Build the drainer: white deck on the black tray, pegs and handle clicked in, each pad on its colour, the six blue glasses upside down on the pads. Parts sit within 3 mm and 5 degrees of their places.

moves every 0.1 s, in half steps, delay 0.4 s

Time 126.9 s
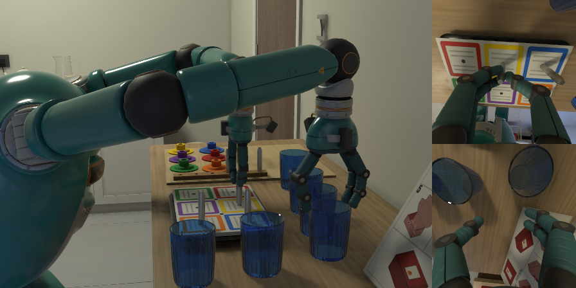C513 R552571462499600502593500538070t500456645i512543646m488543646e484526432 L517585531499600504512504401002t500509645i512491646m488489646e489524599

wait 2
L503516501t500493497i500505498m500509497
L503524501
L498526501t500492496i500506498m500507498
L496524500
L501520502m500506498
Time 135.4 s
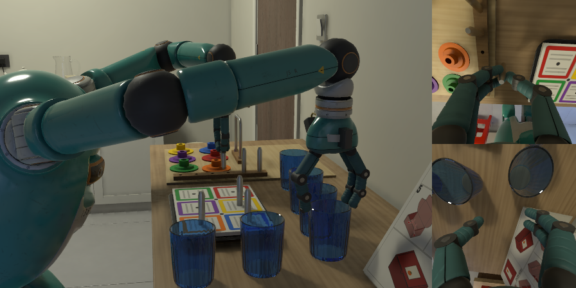C513 R552572462499600502593500538070t500456645i512543646m488543646e484526432 L507579587500600502512501401002t500511645i512491646m488492646e471521649

L474504391502500499500
L474508391e530488398
L474512391501498502500
L476514402501498502500
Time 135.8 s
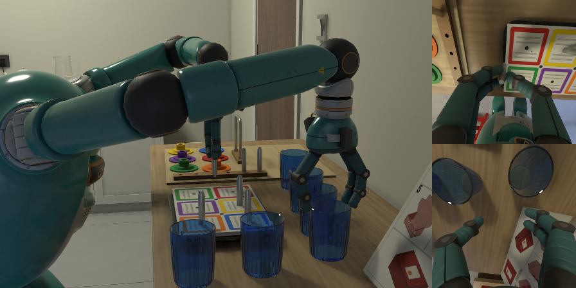C513 R552571462499600502593500538070t500456645i512543646m488543646e484526432 L501578563499600503512503401002t500511645i512491646m488492646e481519631

L479514418
L487510442
L492506465
L495502484
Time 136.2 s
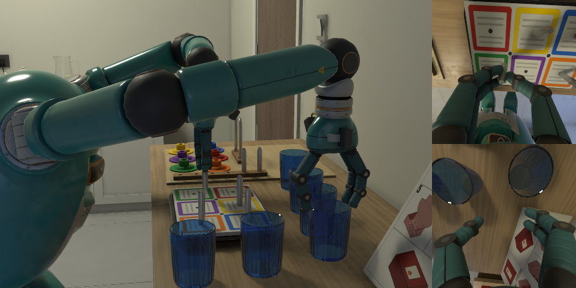C513 R552571462499600502593500538070t500456645i512543646m488543646e484526432 L496581540499600505512505401002t500511645i512491646m488492646e487518609

hold
L500500500
hold
hold
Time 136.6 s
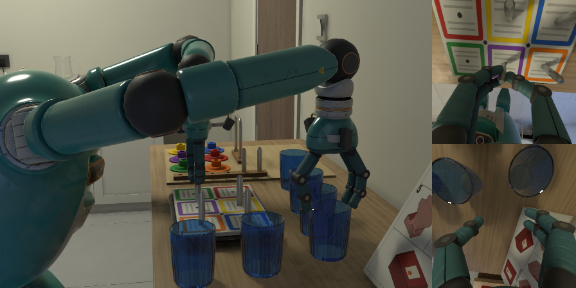C513 R552571462499600502593500538070t500456645i512543646m488543646e484526432 L493582529499600505513505401002t500511645i512491646m488492646e488518601

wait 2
L501502502
L501504502
L501506502
L501508502
L501510502
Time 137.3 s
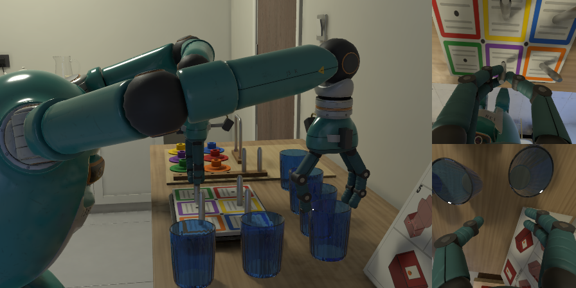C513 R552571462499600502593500538070t500456645i512543646m488543646e484526432 L493583529499600504513505401002t500511645i512491646m488492646e488518601

L500512500
L500510500
L500510500
hold
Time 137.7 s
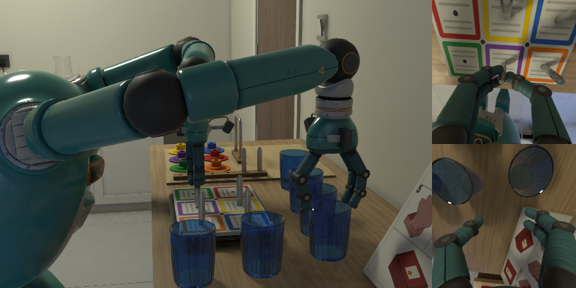C513 R552571462499600502593500538070t500456645i512543646m488543646e484526432 L493584529499600505513505401002t500511645i512491646m488492646e488519601

L500508500
hold
hold
hold
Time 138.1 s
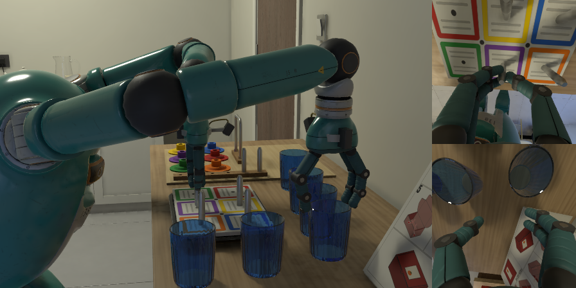C513 R552571462499600502593500538070t500456645i512543646m488543646e484526432 L493585529500600504513504401001t500510645i512492646m488492646e488520601

L500504500
L500500500
L500496500
L500492500
L500490500
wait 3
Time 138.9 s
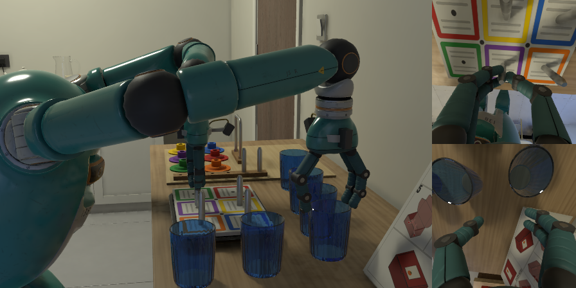C513 R552572462499600502593500538070t500456645i512543646m488543646e484526432 L493585529499600505513505401002t500510645i512492646m488492646e488520601

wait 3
L498500501498500501500
hold
L500506500
L500510500
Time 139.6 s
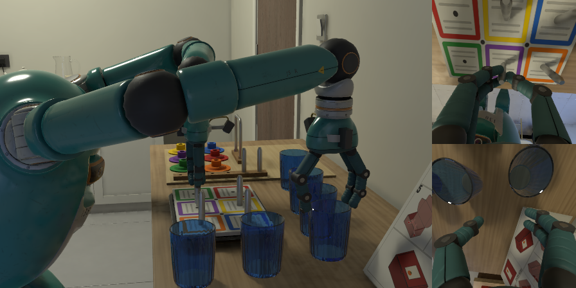C513 R552571462499600502593500538070t500456645i512543646m488543646e484526432 L493584529499600505513505401002t500510645i512492646m488492646e488519601

L500510500
L500508500499500498500
hold
L498506501
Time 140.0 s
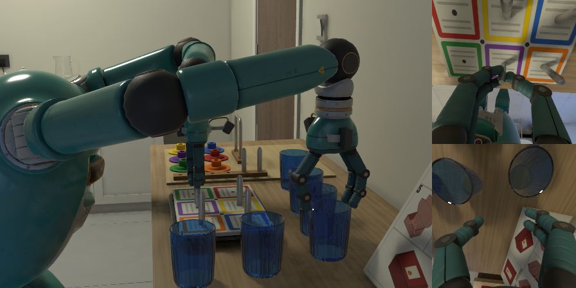C513 R552571462499600502593500538070t500456645i512543646m488543646e484526432 L493584529499600504513504401002t500510645i512492646m488492646e488520602

hold
hold
hold
L500514500t500491496i500508497m500507497
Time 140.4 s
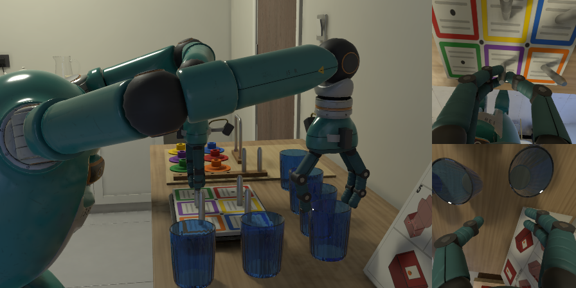C513 R552571462499600502593500538070t500456645i512543646m488543646e484526432 L493585529500600503513503401001t500510645i512492646m488492646e488520602

L500522500
L496524500
L494522502
L499518503
L506516501
